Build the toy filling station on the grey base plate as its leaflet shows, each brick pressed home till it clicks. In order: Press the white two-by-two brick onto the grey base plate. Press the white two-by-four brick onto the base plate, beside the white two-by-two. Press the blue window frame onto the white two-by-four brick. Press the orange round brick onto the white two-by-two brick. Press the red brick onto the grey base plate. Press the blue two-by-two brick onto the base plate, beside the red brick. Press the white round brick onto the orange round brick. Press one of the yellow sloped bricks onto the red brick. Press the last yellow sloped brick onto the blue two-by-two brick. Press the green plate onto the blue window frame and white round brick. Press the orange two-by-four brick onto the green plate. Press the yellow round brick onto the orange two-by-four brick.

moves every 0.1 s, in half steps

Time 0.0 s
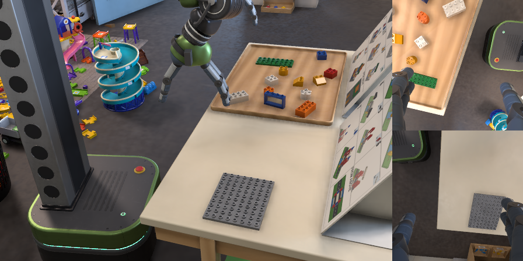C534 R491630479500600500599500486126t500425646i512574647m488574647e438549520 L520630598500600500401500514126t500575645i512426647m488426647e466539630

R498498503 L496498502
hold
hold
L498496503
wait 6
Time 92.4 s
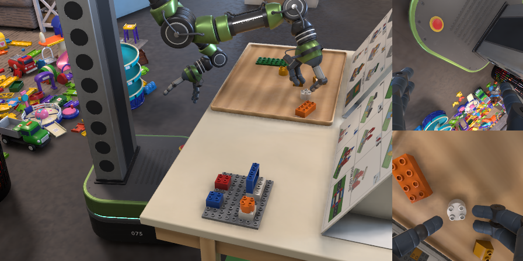C534 R573672557500600500450500586039t500471629i512527631m488528631e479627581 L468747690449586497420452464126t500575645i512426647m488426647e462636695

hold
R497510500500498500500t500504500i500496500m500496500
R497522500t500505500i500495500m500495500
R497526500i500495500m500495500
R498522499t500505500i500495500m500495500
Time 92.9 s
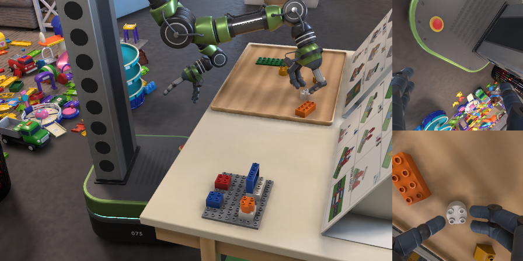C534 R573675557500600500449500586031t500476629i512523631m488524631e479627581 L468747690449586497420452464126t500575645i512426647m488426647e462636695

Rt500505500i500495500m500495500
R497506500i500495500m500495500
Rt500505500i500495500m500495500
Rt500499500i500499500m500498500
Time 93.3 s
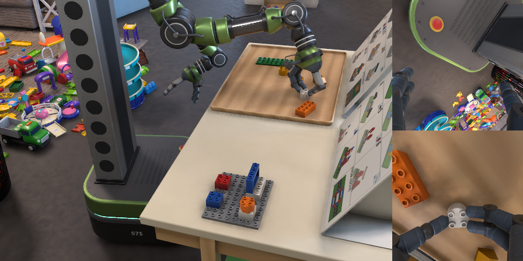C534 R573676557500600500449500586022t500480629i512519631m488519631e478627581 L468747690449586497420452464126t500575645i512426647m488426647e462636695

Rt500502499i500499499m500499499
Rt500503498i500497498m500498498
Rt500505498m500497498
Rt500505498i500496498
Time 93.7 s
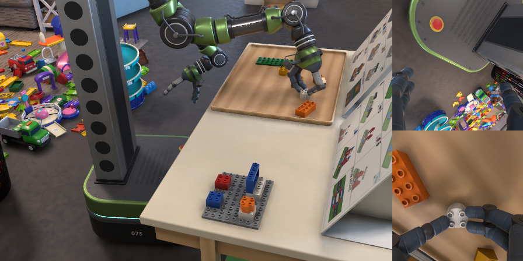C534 R573676557500600500449500586020t500481628i512518630m488518630e478627581 L468747690449586497420452464126t500575645i512426647m488426647e462636695

Rm500496499
hold
hold
R498476499t500506498i500495498m500495498
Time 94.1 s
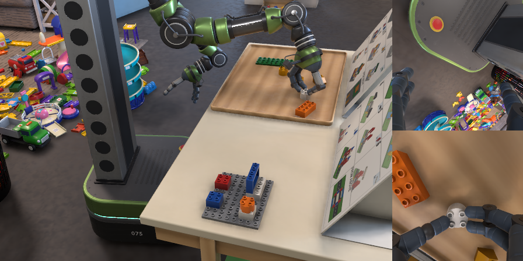C534 R573676557500600500449500586020t500481628i512518630m488518630e478627581 L468747690449586497420452464126t500575645i512426647m488426647e462636695

R496452492t500507497m500494497
R485440467501506498500t500508496i500494497
R469446433500514500500i500493497m500493497
R451460398500522500500t500509495
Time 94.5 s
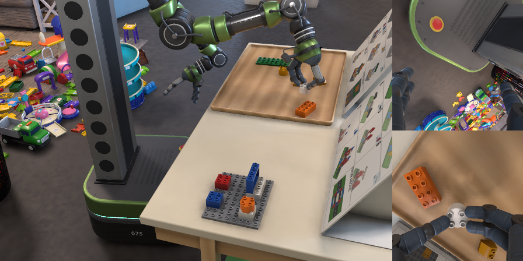C534 R570668550500600500453500588020t500481629i512518630m488518630e478627579 L468747690449586497420452464126t500575645i512426647m488426647e462636695

R439468369500526500500t500510495m500492497
R431474356498530499500
R429476350497530500500
R429476350497532500500
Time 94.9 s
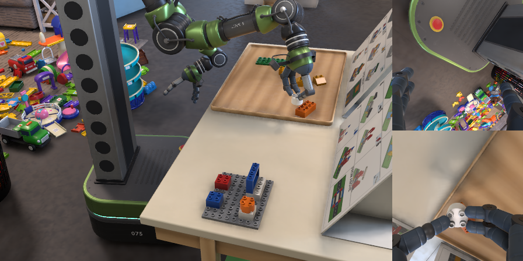C534 R560664527500600500468500595020t500481629i512518630m488518631e475628573 L468747690449586497420452464126t500575645i512426647m488426647e462636695

R429478350497532500500
R429478350497532500500
R429482350497530500500
R429482350497530500500
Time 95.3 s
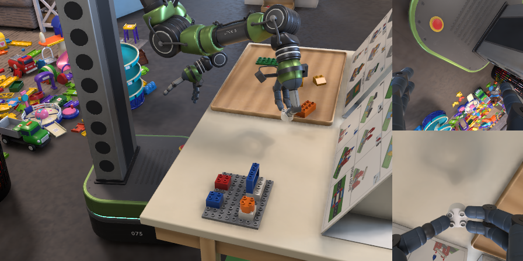C534 R548661502500600499485501599020t500481629i512518630m488518631e474627564 L468747690449586497420452463126t500575645i512426647m488426647e462636695

R429484350497532500500
R429484350496532499500
R428484351497532500500
R428484351497532500500
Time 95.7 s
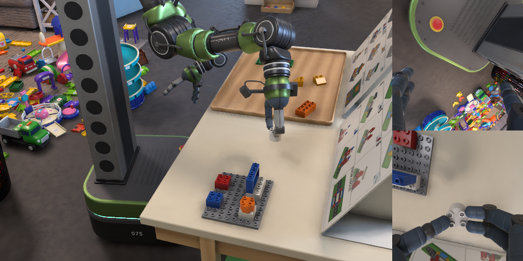C534 R537658477500600498503502600020t500481629i512518630m488518631e475623553 L468747690450586497420452463126t500575645i512426647m488426647e462636695

R427484348496532502500
R427488348496530502500
R429494350497530500500
R429500352497530500500
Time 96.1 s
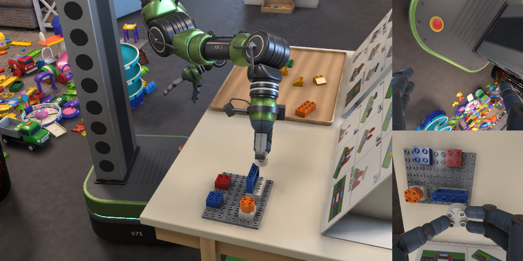C534 R525657451498600497521503598020t500481629i512518630m488518631e476615539 L468747689449586497420452463126t500575645i512426647m488426647e462636695

R432508362497530500500
R447520392497524500500
R463530429497516500500
R481528464
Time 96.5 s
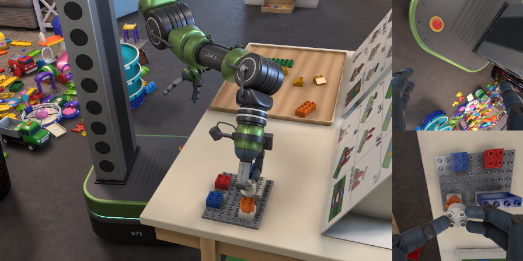C534 R517661434498600497533504594020t500481629i512518630m488518631e477604525 L468747689450586497420452463126t500575645i512426647m488426647e462636695

R492520487
hold
R497504500
hold
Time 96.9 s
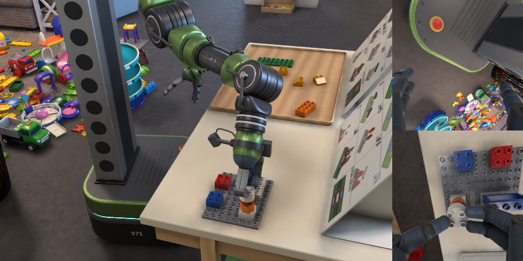C534 R517663433498600496534504594020t500481629i512518630m488518631e477603524 L468747690450586497420452463126t500575645i512426647m488426647e462636695

hold
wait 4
R499496504
hold
R499496504
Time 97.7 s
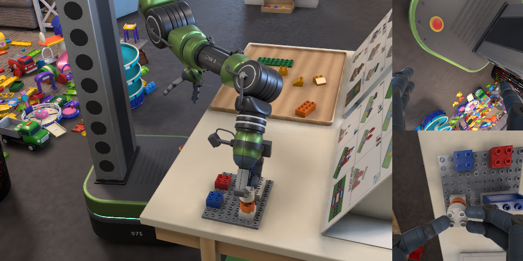C534 R517663433498600496534504594020t500481629i512518630m488518631e477603524 L468747689449586497420452463126t500575645i512426647m488426647e462636695

R499496504
Rm500492495
hold
hold
R499502502500502497500
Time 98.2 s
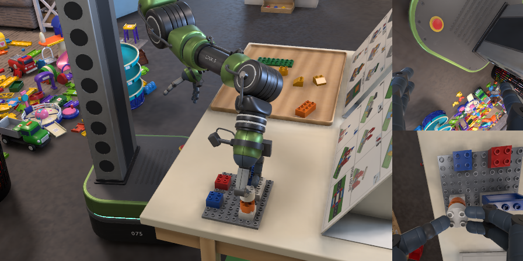C534 R517663433498600496534504594020t500481629i512518630m488518630e477603524 L468747689449586497420452463126t500575645i512426647m488426647e462636695

R500506500499502494500
R498508499
hold
hold
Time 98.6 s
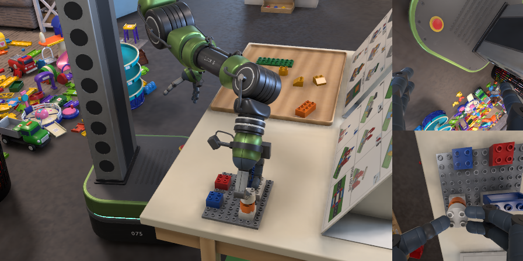C534 R517665433500600496535504594020t500481629i512518630m488518630e477603524 L468747689450586497420452463126t500575645i512426647m488426647e462636695

hold
hold
R498496503499500504500
R498496503498500506500
R499496504498500506500
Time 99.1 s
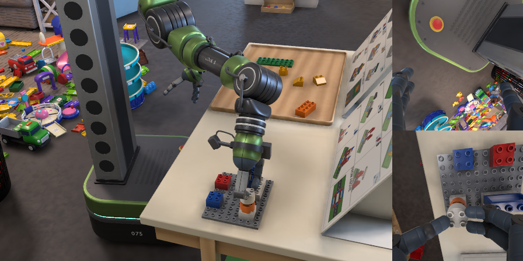C534 R517664433498600496535505594020t500481629i512518630m488518630e477603524 L468747689449586497420452463126t500575645i512426647m488426647e462636695

R500498503
hold
R499498502
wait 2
R498500503502500501500
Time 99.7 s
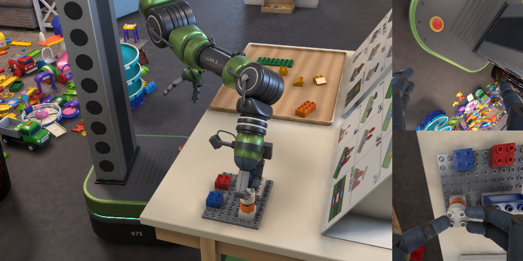C534 R517665433497600495535506594020t500481629i512518630m488518630e478602524 L468747689450586497420452463126t500575645i512426647m488426647e462636695

R498502503
R499506502
R498508503
R496516505
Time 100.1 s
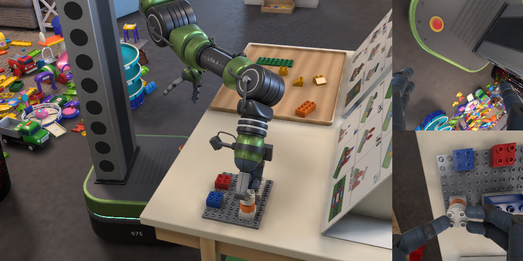C534 R517665433496600496535505594020t500481629i512518630m488518630e478602524 L468747690449586497420452463126t500575645i512426647m488426647e462636695

R495526506
R494534508
R494538508
hold
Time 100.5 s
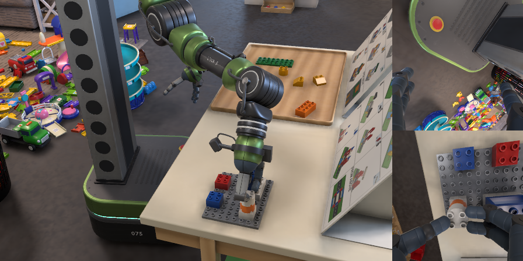C534 R517667433497600494535507594020t500482627i512518630m488519629e478602524 L468747690450586497420452464126t500575645i512426647m488426647e463636695

hold
R495520506i500492497m500492498
R496506505
R498500503
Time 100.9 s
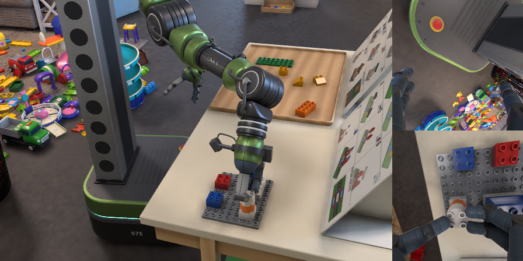C534 R517667433496600495535506594020t500482627i512518630m488519629e478602524 L468747690450586497420452464126t500575645i512426647m488426647e463636695

R498500503
R498500503
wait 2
R498500503t500505498i500495498m500495498
R498498503t500500499i500499500m500499500
Rt500498500i500502500m500502500
R498496503t500497500i500503500m500503500
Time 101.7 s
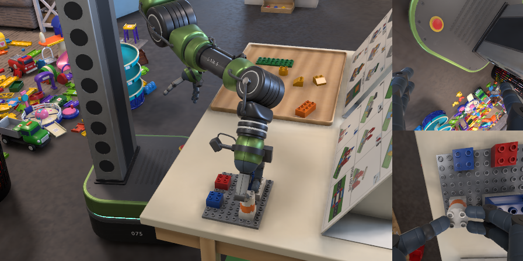C534 R517666433496600496535505594021t500481627i512519631m488519630e478602524 L468747689449586497420452463126t500575645i512426647m488426647e462636695

R498496503t500496500i500505500m500505500
Rt500491501i500509500m500508500
Rt500491501i500509499m500508500
hold
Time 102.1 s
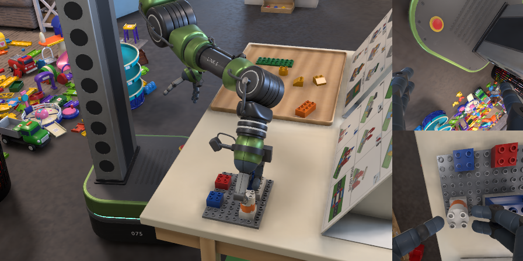C534 R517666433496600496535505594038t500472628i512527631m488527630e478602524 L468747689450586497420452463126t500575645i512426647m488426647e462636695

Rt500496501
hold
R499494502i500502501 L499496502e500496500
R499480502e501482498 L499482502e500484500
R499462502i500501500e501466498 L499464502e498466499
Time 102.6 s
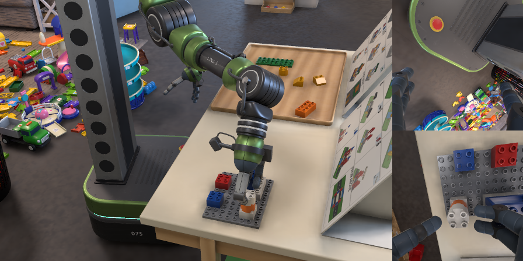C534 R517666433496600496535505594043t500470629i512530631m488529630e478601524 L468746690450586497420452463126t500575645i512426647m488426647e462635695

R498442503i500499500e500452500 L499446502e491454499
R498432503e500446500 L499434502e484448498
R498436503e500444500 L499438502e490446500
R498440503e501444498 L497442500e496446499
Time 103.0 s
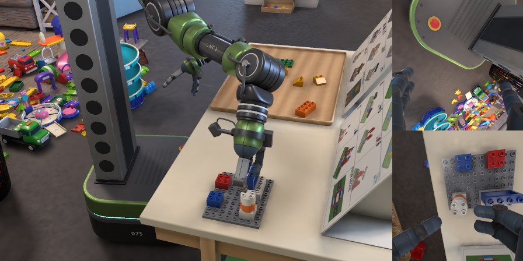C534 R517656433496600496535505594043t500470629i512530631m488529630e478593524 L468737690450586497420452463126t500575645i512426647m488426647e460627695

R499448502e501442498 L497450500e507444500
R499458502e502444497 L500462500e524446500
L500478500e523464502
hold
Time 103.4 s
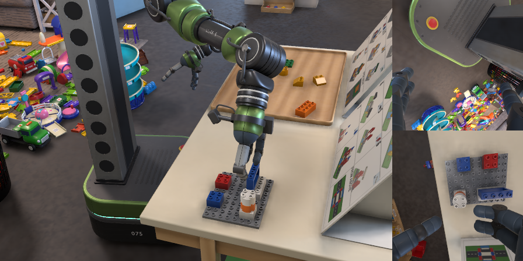C534 R517649433496600496535505594043t500470629i512529631m488529630e478585524 L468730689450586497420452463126t500575645i512426647m488426647e462619695

hold
hold
hold
R507498527
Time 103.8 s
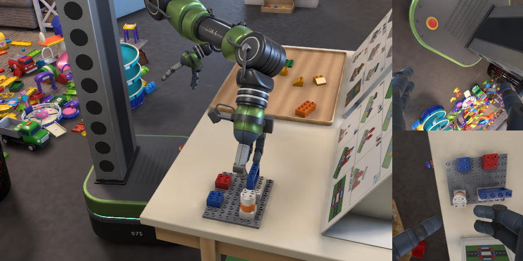C534 R517649433496600496535505594043t500470629i512529631m488529630e478584524 L468730689450586497420452463126t500575645i512426647m488426647e462618695

R517500555501498498500
R534502593
R544502621
R551506641501498498500
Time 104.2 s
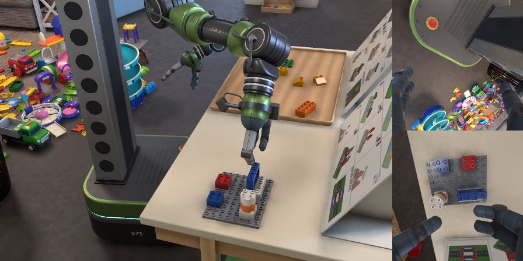C534 R523650448497600496534504594043t500470629i512529631m488529630e477593533 L468730689449586497420452463126t500575645i512426647m488426647e462618695

R554508648
R554510650503496500500 L499500502
R556510652
R556512652
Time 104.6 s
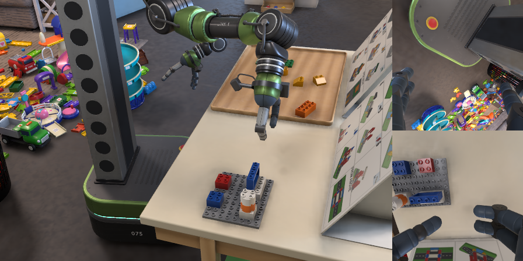C534 R532651472497600497532504595043t500470629i512529631m488529630e476603548 L468730689449586497420452463126t500575645i512426647m488426647e462618695

R556514652503498500500
R556516652
R556518652501498498500
R556518652501496498500
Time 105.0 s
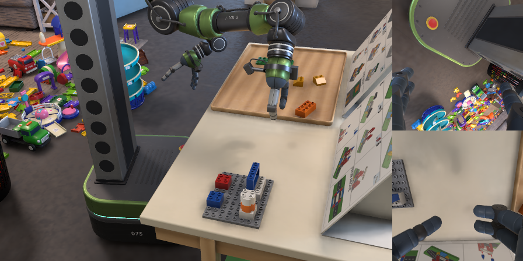C534 R541654497498600497531503595043t500470629i512529631m488529630e475607560 L468730689449586497420452464126t500575645i512426647m488426647e462618695

R554520650
R554522650503498500500
R555522649504498498500
R557524650
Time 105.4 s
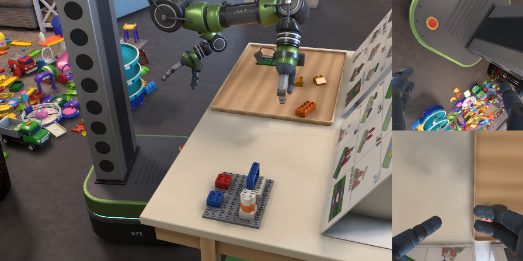C534 R551658522498600498530503595043t500470629i512529631m488529630e476609569 L468730690449586497420452464126t500575645i512426647m488426647e462618695

R555526649504496498500
R554528650
R554528650
R555528649503498500500
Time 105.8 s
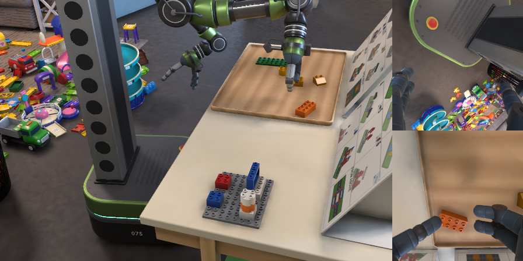C534 R560663546499600499528502596043t500470629i512529631m488529630e480609577 L468730690449586497420452464126t500575645i512426647m488426647e462618695

R555530646
R553532645501498498500
R549530637501498498500
R541526614
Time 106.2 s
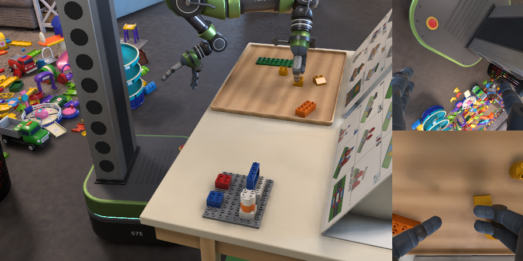C534 R569668570499600499527501596043t500470629i512529631m488529630e487605585 L468730690449586497420452464126t500575645i512426647m488426647e462618695

R529520586503498500500
R517514552
R507510525
R501508508
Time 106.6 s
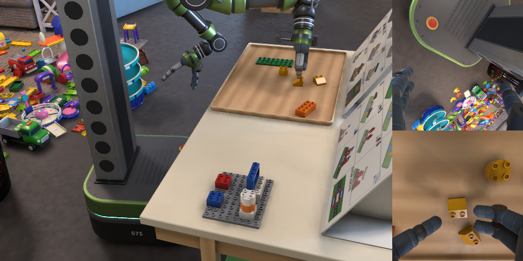C534 R572671579499600500527501596043t500470629i512529631m488529630e492602589 L468730690449586497420452464126t500575645i512426647m488426647e462618695

hold
R500502500
R498500499
hold
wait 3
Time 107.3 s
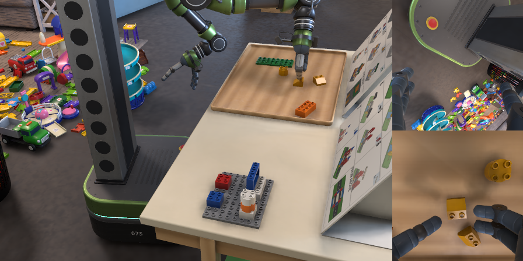C534 R572672579499600500526500596043t500470629i512529631m488529630e492601589 L468730690449586497420452464126t500575645i512426647m488426647e462618695

R498500496
hold
hold
hold
hold
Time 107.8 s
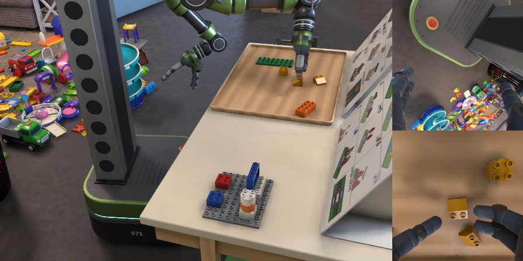C534 R572672578499600500526500596043t500470629i512529631m488529630e492601589 L468730690449586497420452464126t500575645i512426647m488426647e462618695

R497516500500500497500t500505500i500495500m500495500
R497532500
R496538499i500495500
R497530500t500505500i500495500m500495500
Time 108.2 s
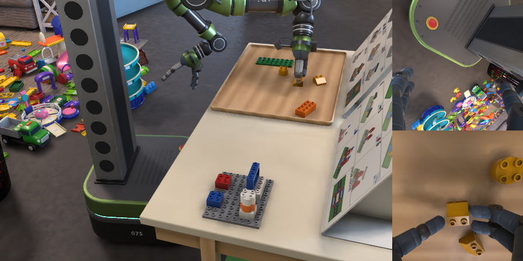C534 R572677578500600500526500596033t500475629i512525631m488525630e493601589 L468730690449586497420452464126t500575645i512426647m488426647e462618695

R497518500t500505500i500495500m500495500
Ri500495500
Rt500499500i500495500m500501500
Rt500505498i500497499m500497499
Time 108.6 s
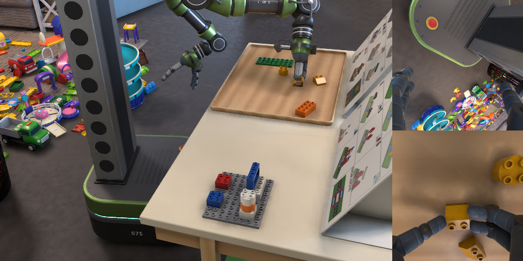C534 R572678578500600500526500596028t500476630i512521631m488523631e493601589 L468730690450586497420452464126t500575645i512426647m488426647e462618695

Rt500510495i500494497m500493497
Rt500515492i500491495m500489496
R498500499
Ri500489495
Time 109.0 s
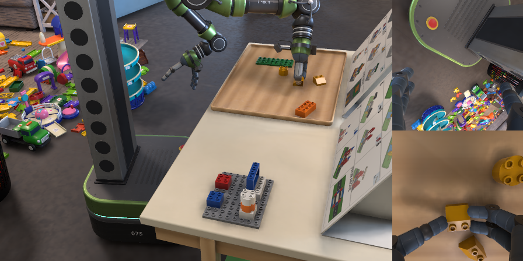C534 R572678578500600500526500596025t500479628i512521631m488522630e493601589 L468730690449586497420452464126t500575645i512426647m488426647e462618695

Rt500512494
hold
R494492491
R486478478
R471470452t500511495m500489495
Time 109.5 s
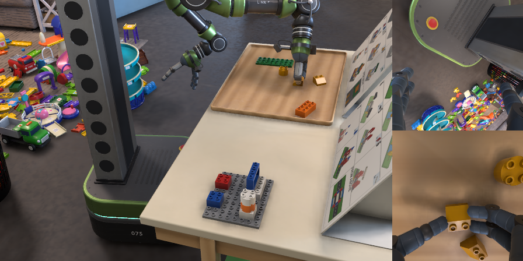C534 R572677577500600500526500596025t500480627i512521631m488522631e492602588 L468730690449586497420452464126t500575645i512426647m488426647e462618695

R451468418501502498500
R435472389
R425476372503504500500
R423478365
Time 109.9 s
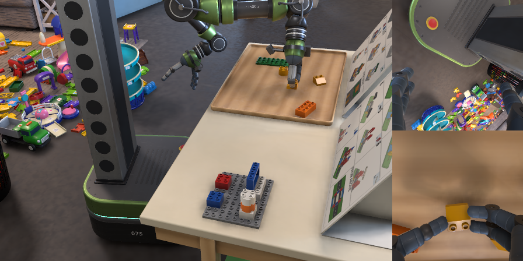C534 R563672561501600501527499596025t500480627i512521631m488522631e481608582 L468730690450586497420452464126t500575645i512426647m488426647e462618695

R421480364
R421482364500502500500
R421484364500502500500
R421484364500504500500
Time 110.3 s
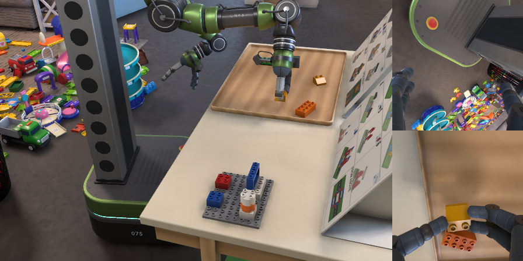C534 R550670539501600502529497596025t500480627i512521631m488522631e471612576 L468730690449586497420452464126t500575645i512426647m488426647e462618695

R421486364
R421488364500504500500
R421490364t500510496i500488494m500488494
R421492364
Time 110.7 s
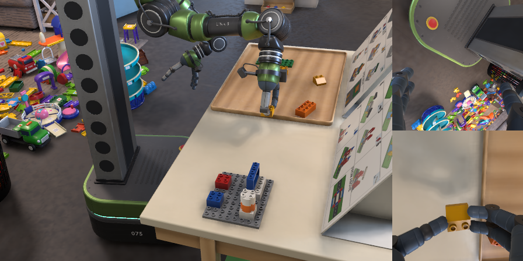C534 R538668516501600503530497595025t500480627i512521631m488522631e466614571 L468730690449586497420452464126t500575645i512426647m488426647e462618695

R421494364500502500500
R421496364500504500500
R421498364
R421500364500504500500
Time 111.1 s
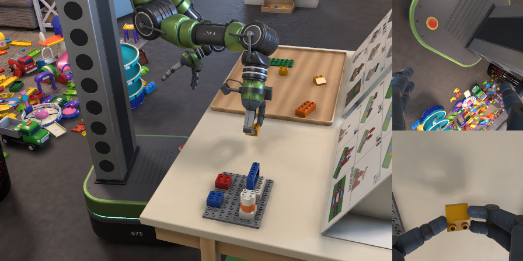C534 R525667493501600504532496595025t500479628i512521631m488522630e464613563 L468730689450586497420452463126t500575645i512426647m488426647e462618695

R419500363
R421500366501502498500
R422502369
R431504384500502500500
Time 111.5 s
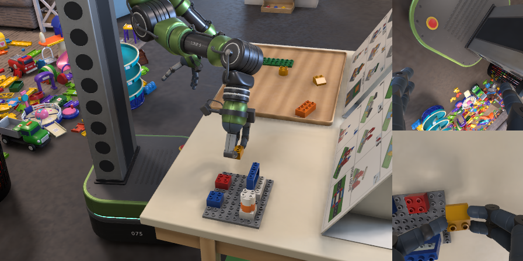C534 R513668471502600505533494594025t500479628i512521631m488522630e464609552 L468730689450586497420452463126t500575645i512426647m488426647e462618695

R445502408498502499500
R463504439498502499500
R481504469
R491506489
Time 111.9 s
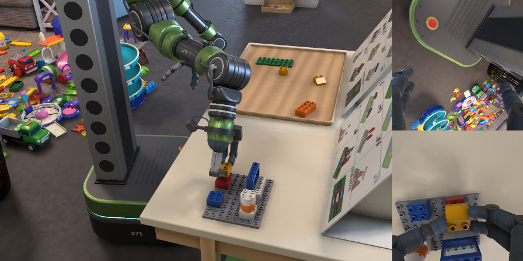C534 R505669458502600506534494594025t500479628i512521631m488522630e464606545 L468730689450586497420452463126t500575645i512426647m488426647e462618695

hold
hold
R499500502
hold
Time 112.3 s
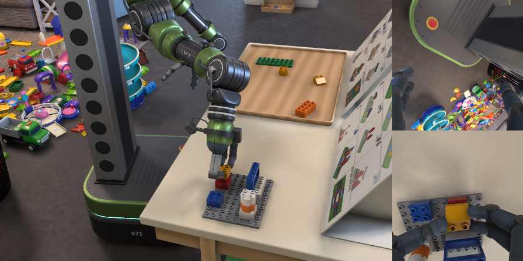C534 R505670458502600505534495594025t500479628i512521631m488522630e464606544 L468730689449586497420452463126t500575645i512426647m488426647e462618695

hold
hold
hold
Rt500510497m500488494
R499496504
